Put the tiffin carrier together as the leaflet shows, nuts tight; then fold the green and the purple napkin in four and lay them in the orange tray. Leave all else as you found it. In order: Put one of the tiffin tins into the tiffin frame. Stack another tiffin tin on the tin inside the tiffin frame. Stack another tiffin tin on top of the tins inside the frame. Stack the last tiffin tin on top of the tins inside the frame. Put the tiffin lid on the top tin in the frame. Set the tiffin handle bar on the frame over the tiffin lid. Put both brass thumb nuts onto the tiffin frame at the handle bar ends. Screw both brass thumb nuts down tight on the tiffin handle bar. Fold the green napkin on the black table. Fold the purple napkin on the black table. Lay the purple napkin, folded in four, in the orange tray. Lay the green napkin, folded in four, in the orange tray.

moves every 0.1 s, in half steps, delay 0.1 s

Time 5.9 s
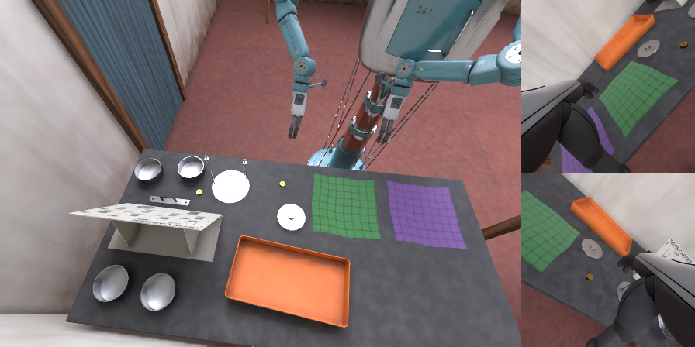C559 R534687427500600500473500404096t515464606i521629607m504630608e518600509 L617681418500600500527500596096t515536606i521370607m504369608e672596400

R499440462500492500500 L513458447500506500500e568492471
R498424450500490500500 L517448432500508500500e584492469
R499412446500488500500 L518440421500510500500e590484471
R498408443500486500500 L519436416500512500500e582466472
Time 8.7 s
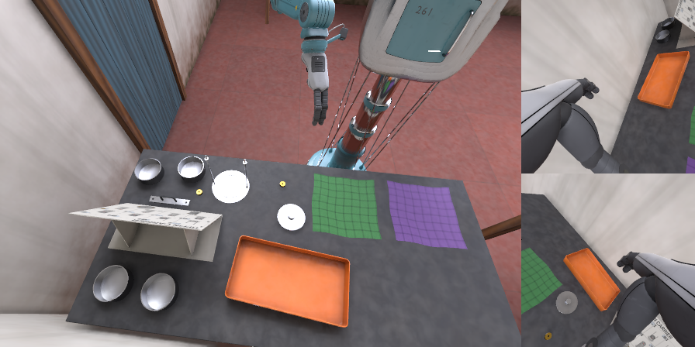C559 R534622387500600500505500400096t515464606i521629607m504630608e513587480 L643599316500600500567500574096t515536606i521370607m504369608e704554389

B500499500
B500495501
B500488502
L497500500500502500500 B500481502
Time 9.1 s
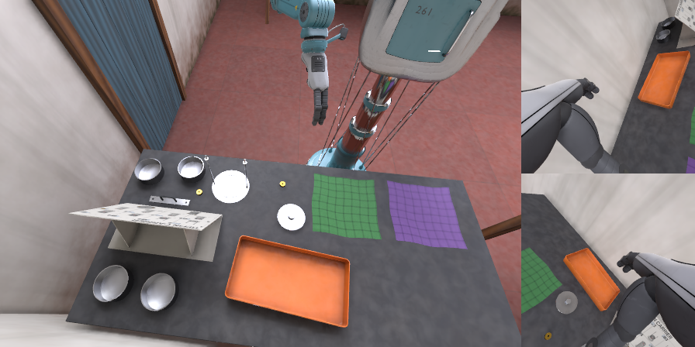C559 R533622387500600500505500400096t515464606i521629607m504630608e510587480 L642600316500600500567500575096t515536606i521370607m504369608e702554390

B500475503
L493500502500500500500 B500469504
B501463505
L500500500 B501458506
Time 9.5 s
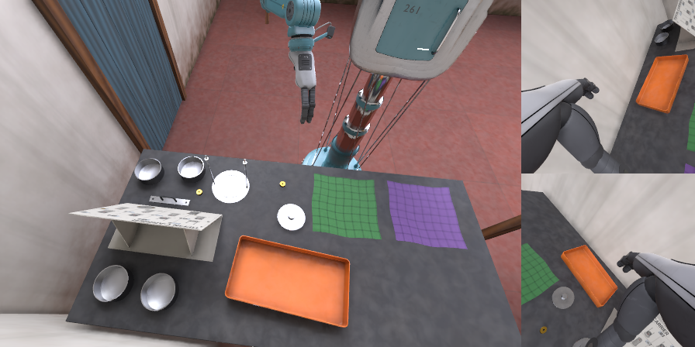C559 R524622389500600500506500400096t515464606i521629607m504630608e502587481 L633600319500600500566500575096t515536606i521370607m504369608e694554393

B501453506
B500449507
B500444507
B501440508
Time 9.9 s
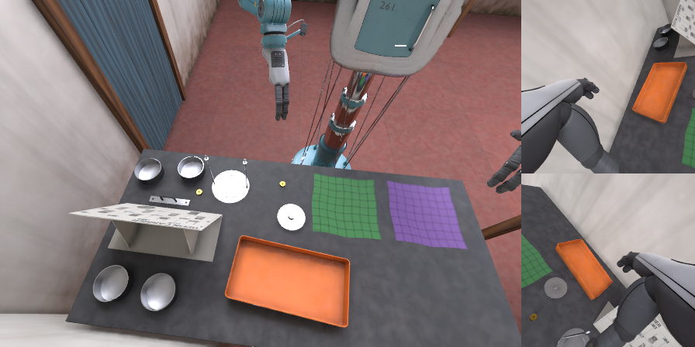C559 R506622392500600500508500400096t515464606i521629607m504630608e482587484 L617600324500600500565500576096t515536606i521370607m504369608e676554399

B501437509
B501435509
B501432509
B501430509
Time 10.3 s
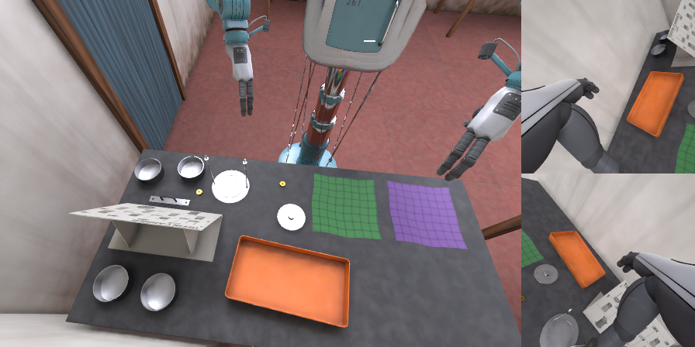C559 R478622396500600500511500401096t515464606i521629607m504630608e447587487 L591600331500600500563500578096t515536606i521370607m504369608e644554409

B501429509
B501429509
B501430510
B501431510
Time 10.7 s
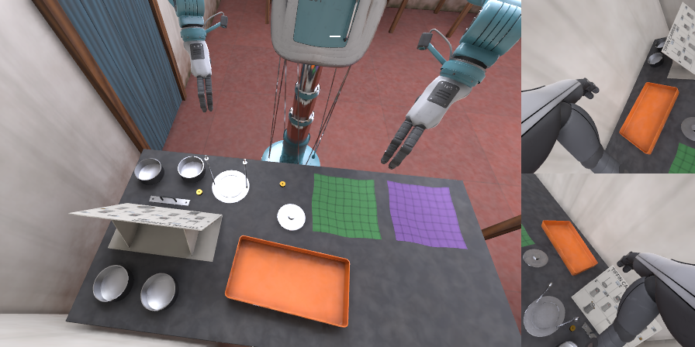C559 R453622399500600500513500401096t515464606i521629607m504630608e424587489 L567600337500600500561500580096t515536606i521370607m504369608e623554415

B501431509
B501433509
B501436508
B501439508
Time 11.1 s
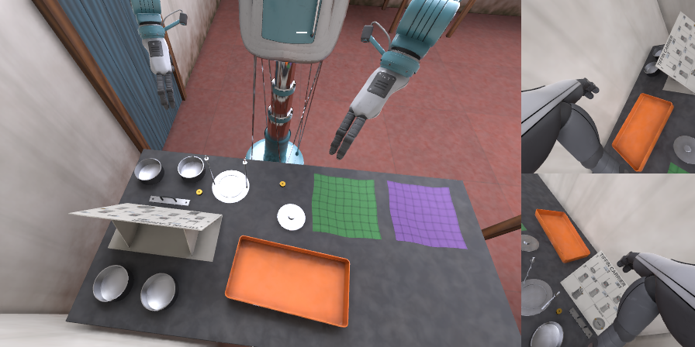C559 R422622401500600500517500401096t515464606i521629607m504630608e387587490 L539599343500600500558500582096t515536606i521370607m504369608e589554423

B501442508
L503500500 B501447507
B501452506
B500456506
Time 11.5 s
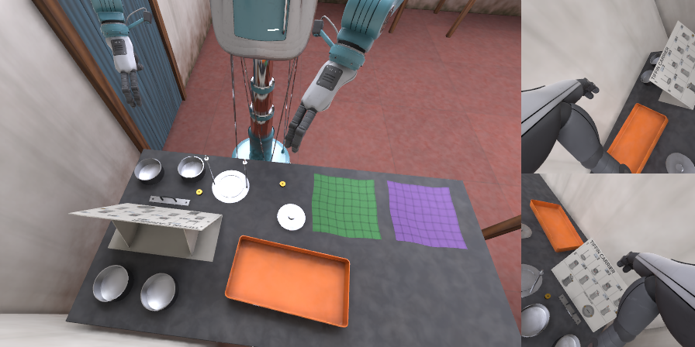C559 R400622402500600500519500402096t515464606i521629607m504630608e364587491 L518599347500600500556500583096t515536606i521370607m504369608e566554428

B500461506
B500467505
B500473503
B500479502
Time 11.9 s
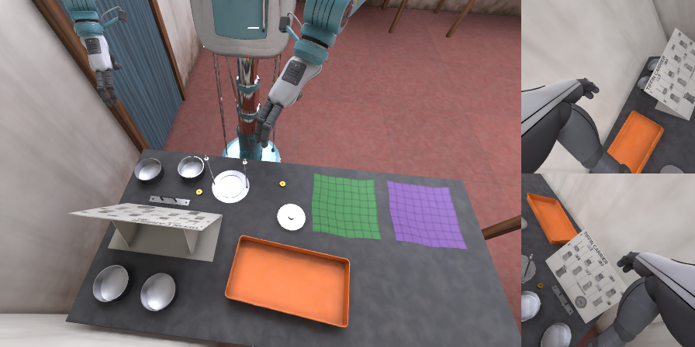C559 R385622403500600500521500402096t515464606i521629607m504630608e349587491 L504599349500600500555500584096t515536606i521370607m504369608e553554431

B501485502
B500492501
hold
hold
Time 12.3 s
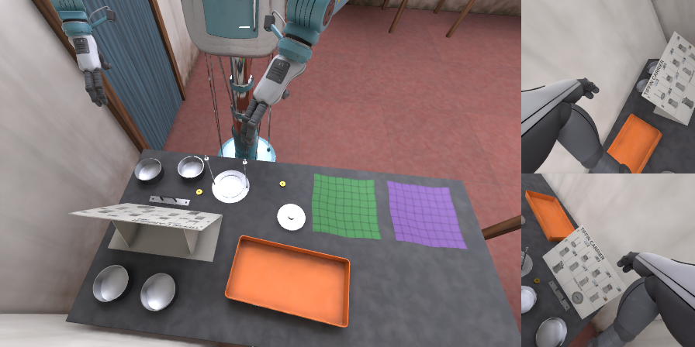C559 R380622403500600500521500402096t515464606i521629607m504630608e345587491 L499600350500600500554500584096t515536606i521370607m504369608e549554432

hold
hold
hold
hold
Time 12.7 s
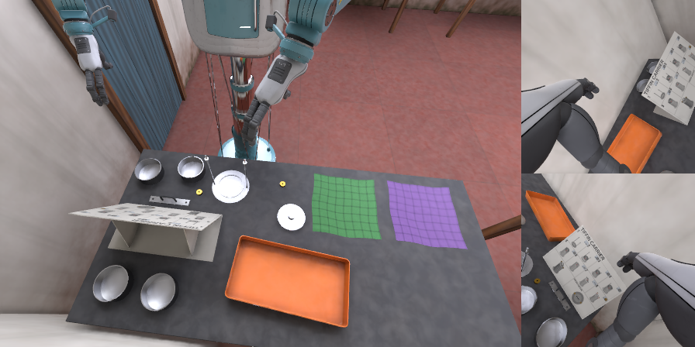C559 R381622403500600500521500402096t515464606i521629607m504630608e345587491 L500599350500600500554500584096t515536606i521370607m504369608e549554432

hold
hold
R500502500 L500502500
R500508500e500510500 L498506499e501516498
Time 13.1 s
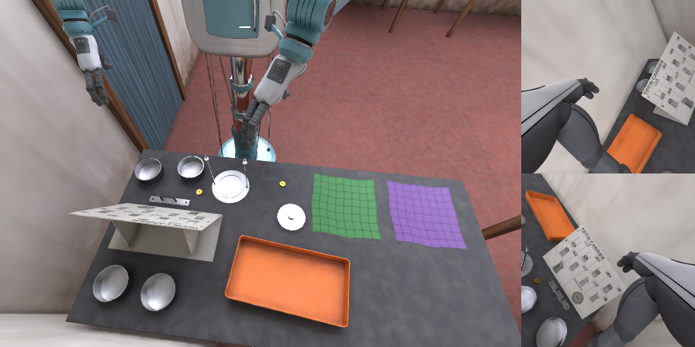C559 R381622403500600500521500402096t515464606i521629607m504630608e345587491 L500599350500600500554500584096t515536606i521370607m504369608e549554432

R500516500e503522500 L500516500e501534498
R500524500e503532500 L500526500e502546497
R500532500e501538498 L500534500e501550498
R500542500e501548498 L500542500e500558497
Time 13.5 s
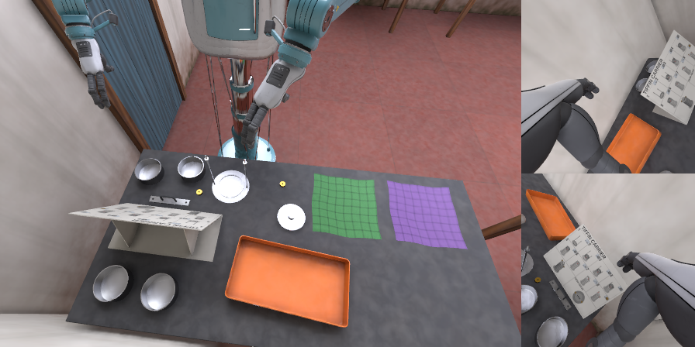C559 R381626403500600500521500402096t515464606i521629607m504630608e345594491 L499604350500600500554500584096t515536606i521370607m504369608e549563431

R498550499e501552498 L500550500e502564497
R498556499e503554500 L500556500e502568497
R500550500e503550500 L500550500e500562497
R503542500e501544498 L500544500e500552497
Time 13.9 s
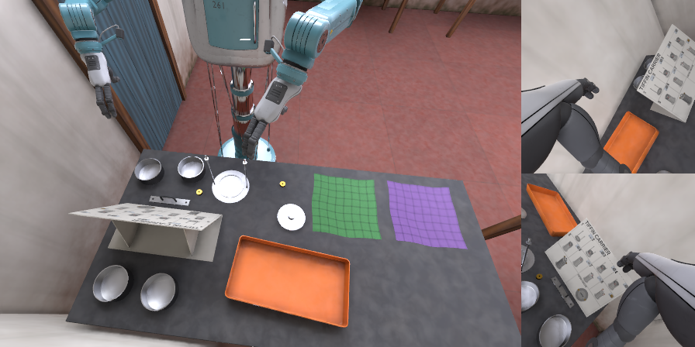C559 R381637403500600500521500402096t515464606i521629607m504630608e346605491 L499615350500600500554500584096t515536606i521370607m504369608e549577431

R500538500e500540497 L500538500e500546497
R500540500e500542497 L500540500e500550497
R500538500e500542497 L500540500e500550497
R500542500e500544497 L500542500e502550497
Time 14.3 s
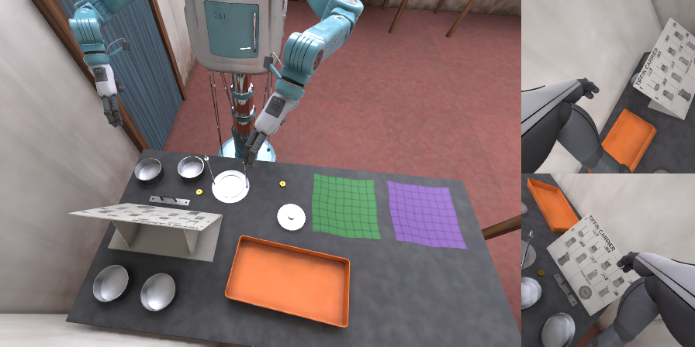C559 R381645403500600500521500402096t515464606i521629607m504630608e346612491 L499622350500600500554500584096t515536606i521370607m504369608e550585430

R500544500e498546499 L500544500e502552497
R500546500e500548497 L501546498e501554496
R500542500e500546497 L500542500e501552496
R500540500e500542497 L500540500e501550496
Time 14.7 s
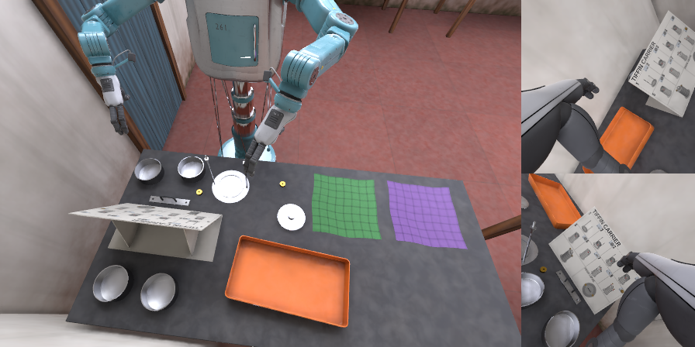C559 R381655403500600500521500402096t515464606i521629607m504630608e345624490 L500633350500600500554500584096t515536606i521370607m504369608e550599430

R500538500e500540497 L500538500e501546496
R500538500e498540499 L500538500e501546496
R500538500e497540498 L500538500e501546496
R500540500e497542498 L500542500e502548494
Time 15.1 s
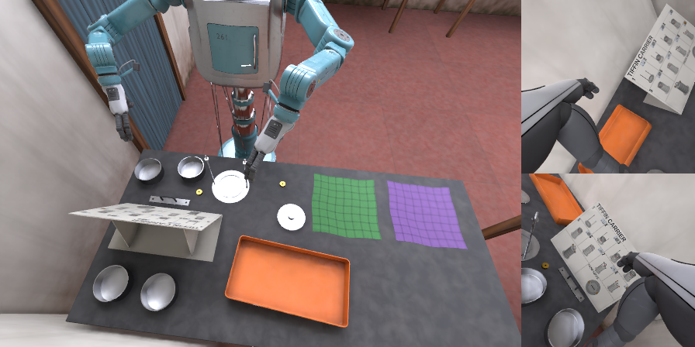C559 R381663403500600500521500402096t515464606i521629607m504630608e345630490 L499640350500600500554500584096t515536606i521370607m504369608e551607429

R500542500e497544498 L500542500e502550494
R500544500e498546499 L500544500e502554494
R500542500e498544499 L500542500e502552494
R500540500e497540498 L500540500e502550494
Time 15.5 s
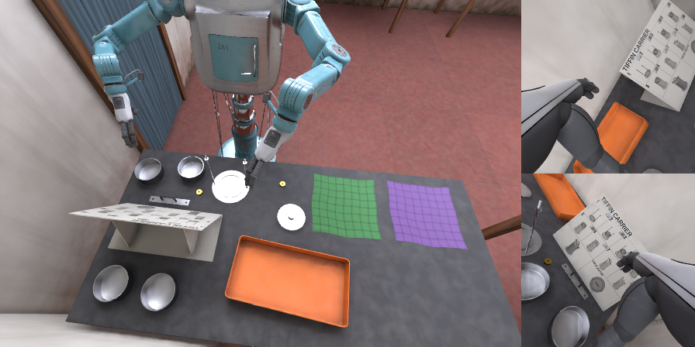C559 R381673403500600500521500402096t515464606i521629607m504630608e345642490 L500651350500600500554500584096t515536606i521370607m504369608e552621428

R500540500e497540498 L500540500e502552494
R500538500e497542498 L500540500e502552494
R498540499e497542498 L500540500e502552494
R500538500e497542498 L500538500e500552493
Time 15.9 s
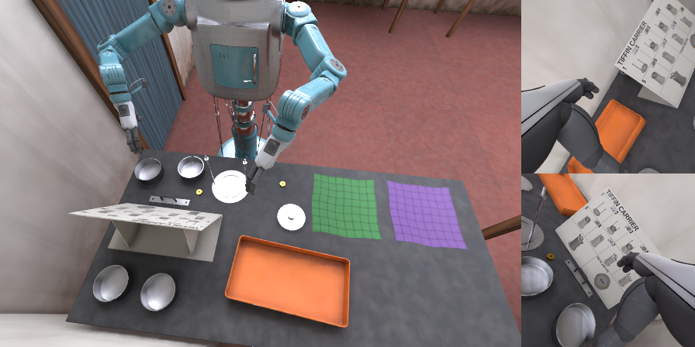C559 R381681403500600500521500402096t515464606i521629607m504630608e344651489 L499659350500600500554500584096t515536606i521370607m504369608e552632426

R500534500e496540495 L500532500e500550493
R500526500e496536495 L502524501e500546493
R500516500e498524496 L502514501e498534496
Re498510499 Le497518498
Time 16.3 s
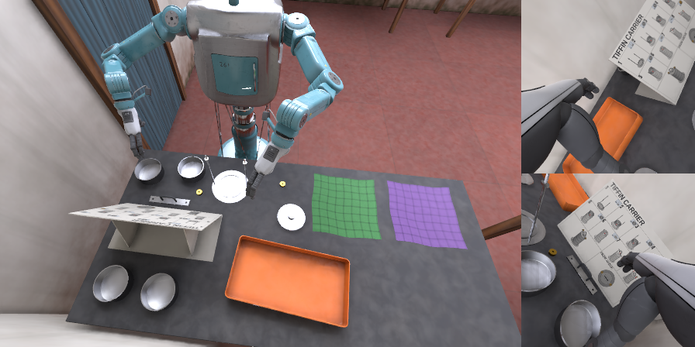C559 R381687403500600500521500402096t515464606i521629607m504630608e343657489 L500665350500600500554500584096t515536606i521370607m504369608e552640425

hold
hold
R500502500
hold
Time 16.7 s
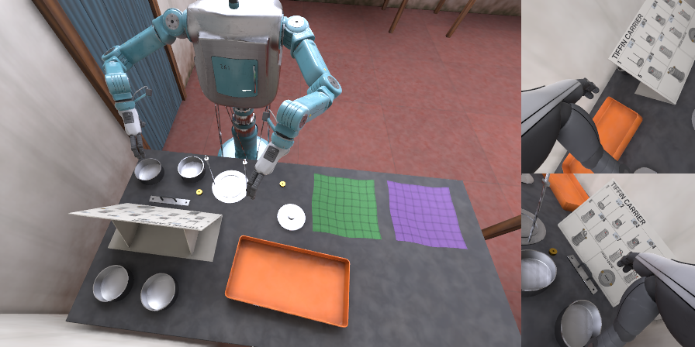C559 R381688403500600500521500402096t515464606i521629607m504630608e343658489 L500665350500600500554500584096t515536606i521370607m504369608e552642425

R500504500t500502502i500498502m500498502
R494520495t500503502i500498501m500499500
R486542489500498500500t500501501i500499501m500499501
R477564484t500502502i500498501m500499501
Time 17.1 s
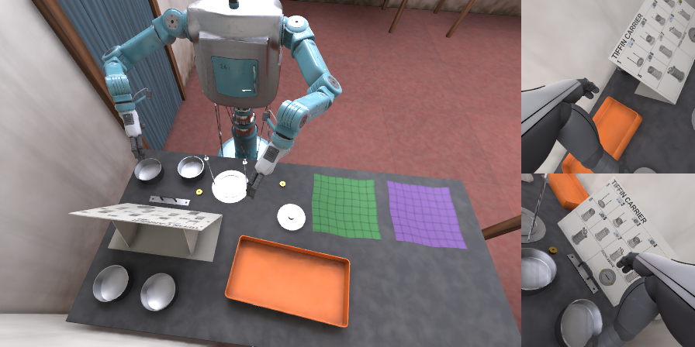C559 R379692402500600500521500402096t515466607i521628608m504629609e344660489 L500665350500600500554500584096t515536606i521370607m504369608e552642425

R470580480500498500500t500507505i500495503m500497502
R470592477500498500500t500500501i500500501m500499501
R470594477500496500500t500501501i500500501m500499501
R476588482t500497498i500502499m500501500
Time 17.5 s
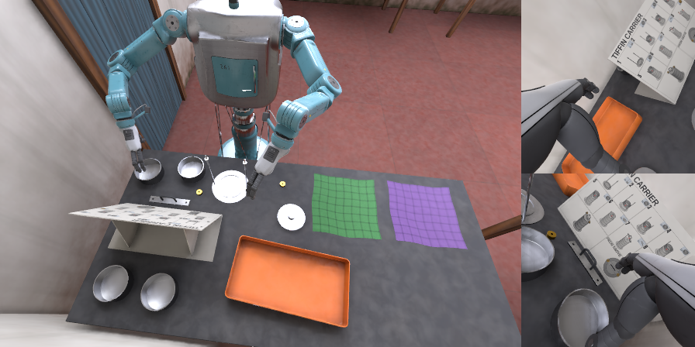C559 R374708397500600500523500403096t515468610i521626610m504627610e345664489 L500666350500600500554500584096t515536606i521370607m504369608e552642425

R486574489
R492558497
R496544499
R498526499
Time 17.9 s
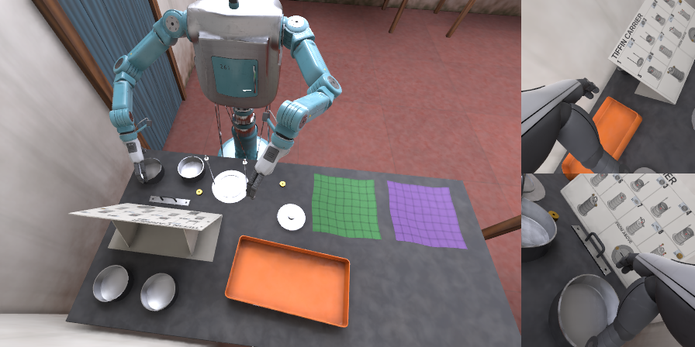C559 R371723395500600500524500403096t515466609i521627609m504628610e349670489 L500666350500600500554500584096t515536606i521370607m504369608e552642425

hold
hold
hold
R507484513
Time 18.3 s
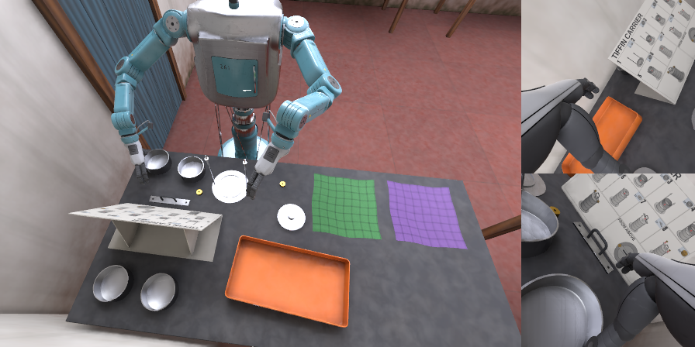C559 R371725395500600500524500403096t515466609i521627609m504628610e350671488 L500666350500600500554500584096t515536606i521370607m504369608e552642425

R515472527
R523478543
R527494551
R523516546
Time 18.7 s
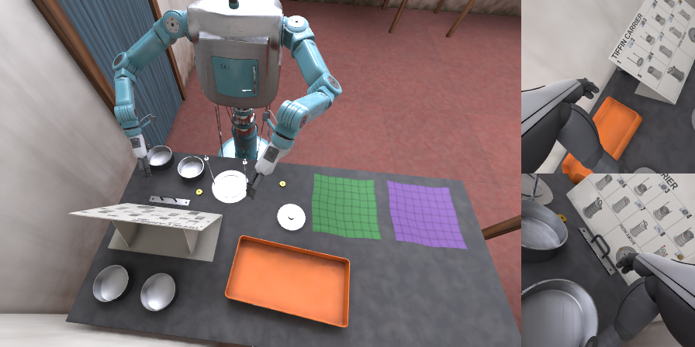C559 R375721403500600500524500403096t515466609i521627609m504628610e346668495 L500666350500600500554500584096t515536606i521370607m504369608e552642425

R517532533
R511538519
R505534506
R502532501
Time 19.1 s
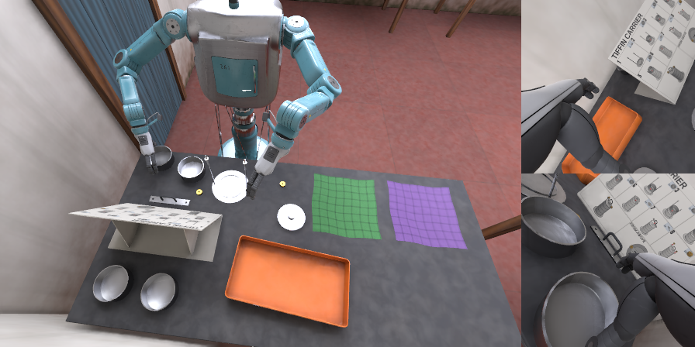C559 R378728408500600500524500403096t515466609i521627609m504628610e346670499 L500666350500600500554500584096t515536606i521370607m504369608e552642425

R500528500
R500518500
hold
Rt500503502
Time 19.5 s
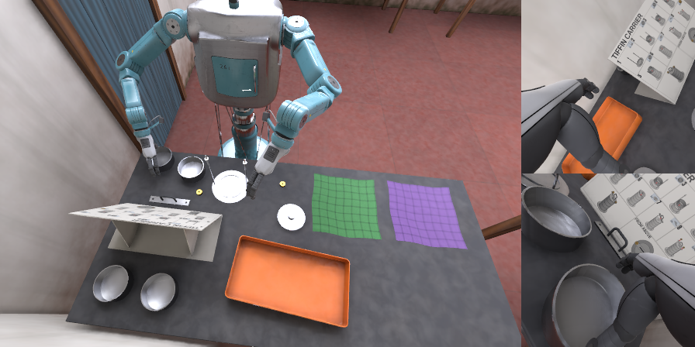C559 R378731408500600501524501403096t515464607i521627609m504628610e347671498 L500666350500600500554500584096t515536606i521370607m504369608e552642425

hold
R500504500t501504503
R505490506497498500500
R512478514
R515472517497500500500
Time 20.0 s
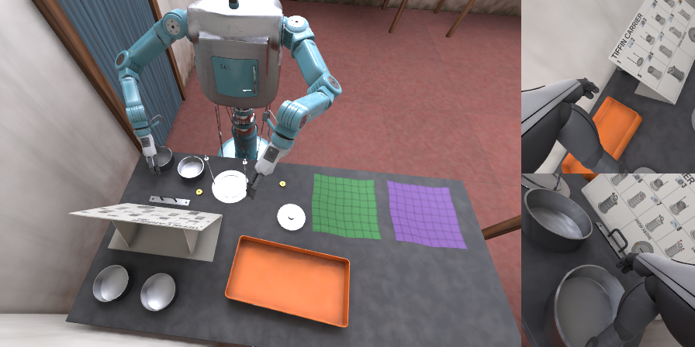C559 R379729410500600500525500403096t516467609i521627609m504628610e346670499 L500666350500600500554500584096t515536606i521370607m504369608e552642425

R512474514t500499500
R507484508498500499500
hold
Rt500499499
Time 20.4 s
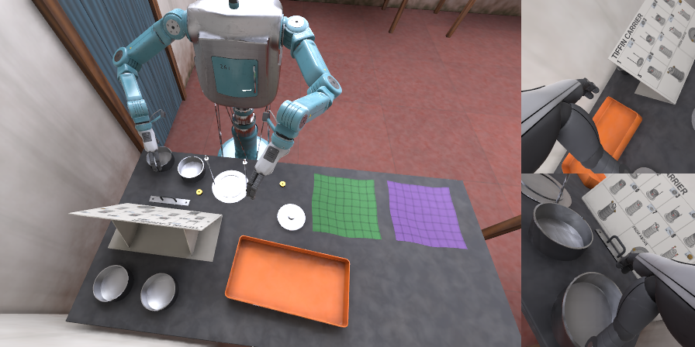C559 R380725412500600499524499403096t515466609i521627609m504628610e345668501 L500666350500600500554500584096t515536606i521370607m504369608e552642425

hold
R500502500t500502502i500498502m500497502
R501514498t500506505i500495504m500495504
R501526498503500500500i500495504m500495504
R500530500i500495504m500495504
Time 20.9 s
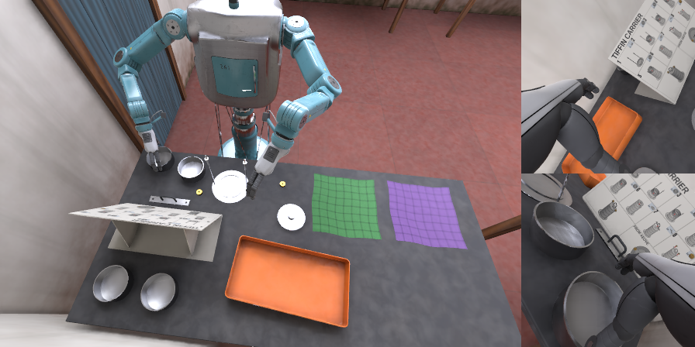C559 R380728412500600500524500403096t515470613i521623613m504624614e346669501 L500666350500600500554500584096t515536606i521370607m504369608e552642425

R498528499i500496504m500495504
R500518500t500501501i500495504m500495504
R500506500t499497497i500494504m500495503
Ri500493504m500495503
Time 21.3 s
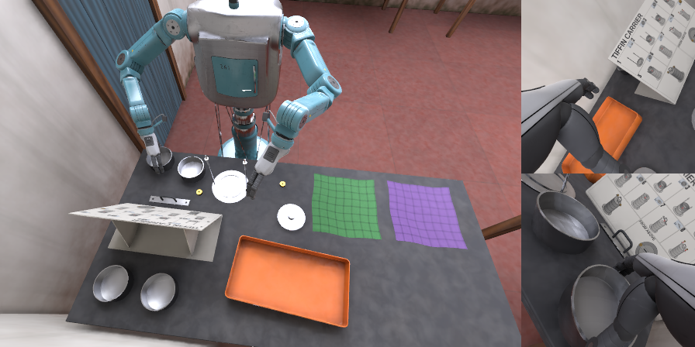C559 R380732412500600500525500403096t516471614i521618617m504618618e347671501 L500666350500600500554500584096t515536606i521370607m504369608e552642425

Ri500494504m500495503
Ri500495503m500496503
Rt501500500i500494503m500496503
Ri500499500m500495503
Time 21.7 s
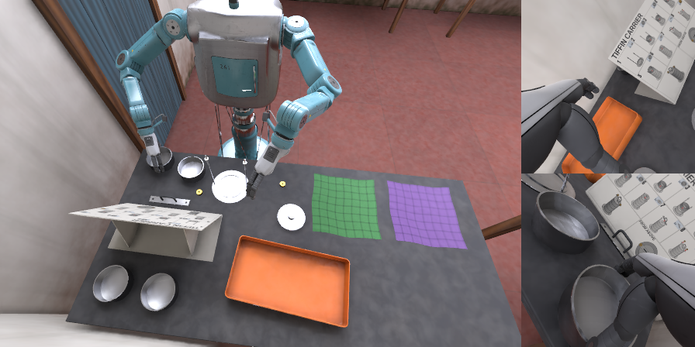C559 R380732411500600500524500403096t515467610i521611621m504612622e347671501 L500666350500600500554500584096t515536606i521370607m504369608e552642425

Rm500495503
Rm500494502
Rm500494501
Rm500495500
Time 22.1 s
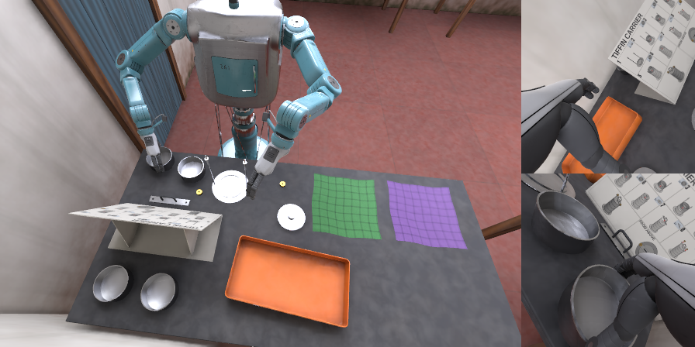C559 R380732412500600500524500403096t515467610i521612621m504606625e347671501 L500666350500600500554500584096t515536606i521370607m504369608e552642425

Rt500502501i500499500m500500501
Rt500505503i500496501m500499500
Rt500508505i500494502m500497501
R500502500t500506504i500496502m500497500
Rt500502501i500498501
Rt500502501i500495502m500494500
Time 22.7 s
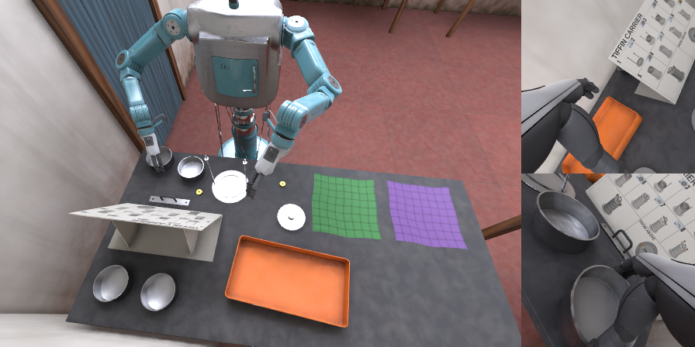C559 R380732412500600500524500403096t516474615i521609622m504605625e347671501 L500666350500600500554500584096t515536606i521370607m504369608e552642425

Rt499500501i500493503
Rt499502502i500492504m500493501
hold
hold
hold
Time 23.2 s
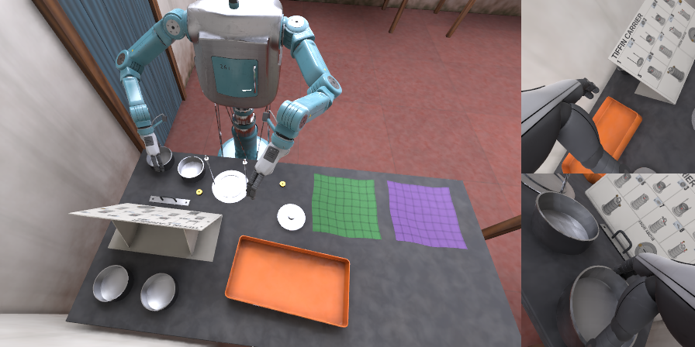C559 R380731411500600500524500403096t516474616i521611622m504603626e347671501 L500666350500600500554500584096t515536606i521370607m504369608e552642425

R502484501
R508460503
R520442500
R538438499t499505501i500491502m500491500
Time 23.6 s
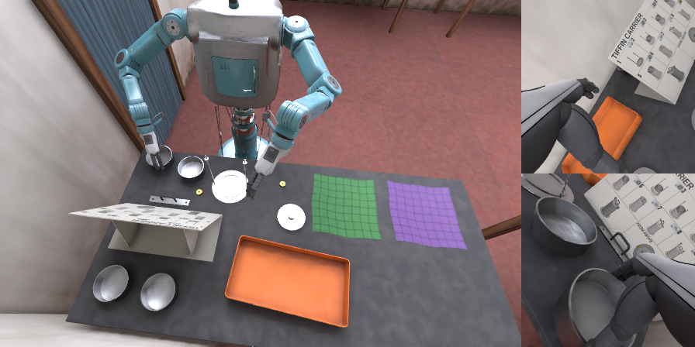C559 R381728412500600500524500403096t516475616i521606624m504602626e346669501 L500666350500600500554500584096t515536606i521370607m504369608e552642425

R560436498
R577436499500502500500
R588444497
R594456496
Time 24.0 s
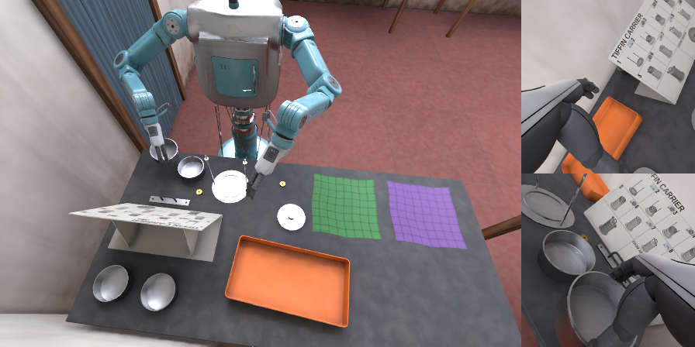C559 R393714412500600500524500403096t516476615i521603625m504602626e347670496 L500666350500600500554500584096t515536606i521370607m504369608e552642425

R600468499502500501500
R602480498
R605490498
R605498498
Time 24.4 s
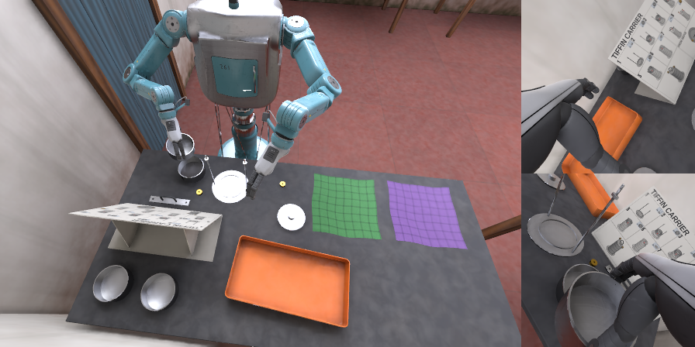C559 R416707412499600501523501403096t516475615i521603625m504602626e361681481 L500666350500600500554500584096t515536606i521370607m504369608e552642425

R605504498501502498500
R602510498
R602520498t499505503i500495502m500491500
R600530499
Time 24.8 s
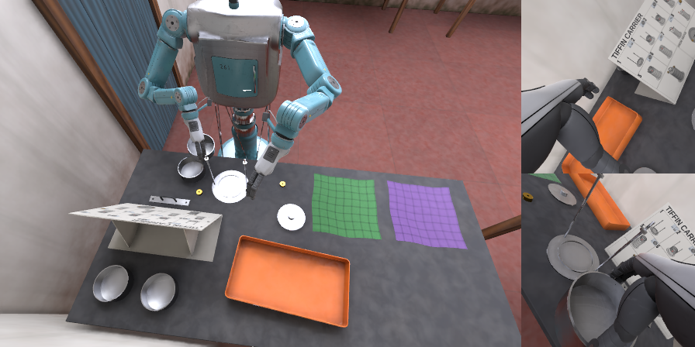C559 R439709412500600501522501403096t516475615i521603625m504602626e379688472 L500666350500600500554500584096t515536606i521370607m504369608e552642425

R596540500
R588548500502500501500e569516485
R577548499e559512490
R562544498e548510497
